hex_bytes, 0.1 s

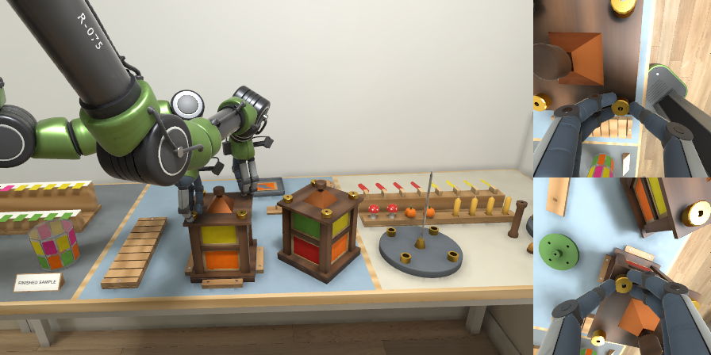R -74 432 873, 2 100 -5, 44 -5 -90, 15, tips 0 -17 144, 12 15 146, -12 16 146. L -191 433 754, 0 100 5, -8 5 -100, 16, tips 0 17 144, 12 -16 145, -12 -16 146. Base. Camera 624, -2 42 91, 100 4 0

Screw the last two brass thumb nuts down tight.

8028007F48028225C2E418007BF80D80083480D80084180D8018017F37EC7F75C0E0080082880C8007D880E8007D880D800800800
